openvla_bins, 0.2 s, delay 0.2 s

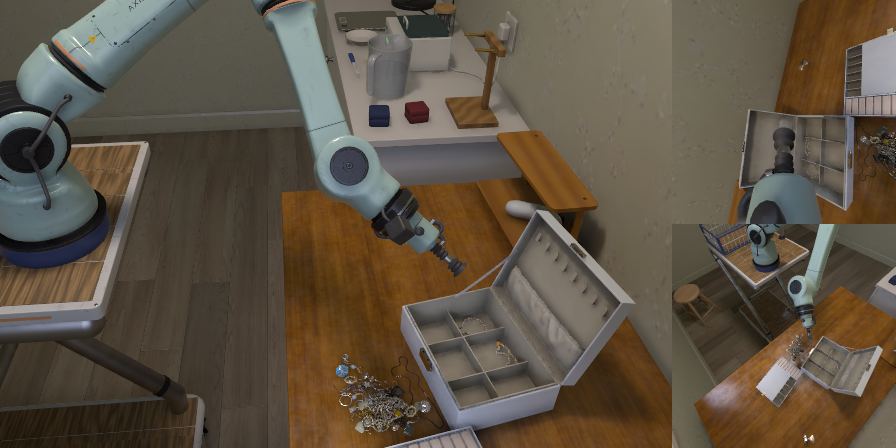R 162 60 814, 75 66 4, -66 75 -3, 40. Camera 840, 0 -79 -61

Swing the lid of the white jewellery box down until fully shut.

163 125 141 87 94 126 255
